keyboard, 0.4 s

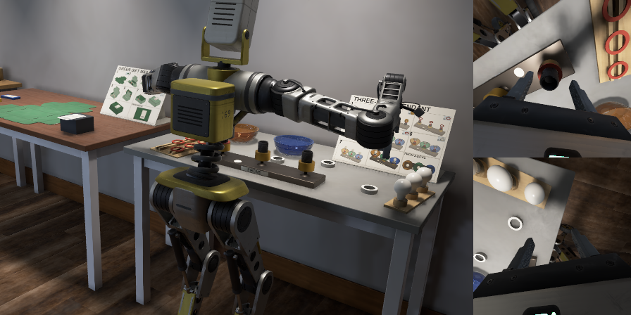R 478 402 1395, 0 100 0, -12 0 -99, 74. L -37 472 1823, 1 100 0, -27 0 96, 72. Base. Camera 599, 1 30 95, 100 -5 0

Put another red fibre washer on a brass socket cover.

L> a71 f6 w35
